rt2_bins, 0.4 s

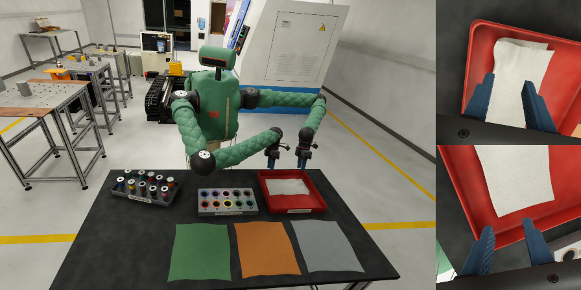R 523 209 957, 29 -8 -96, 92 -25 30, 35. L 573 397 958, 29 -7 -95, 92 -24 30, 35. Base. Camera 1300 -472 1747, -77 32 -56, 34 94 7

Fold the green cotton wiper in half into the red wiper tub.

0 146 115 154 136 151 129 147 146 115 154 134 152 128 148 128 128 128
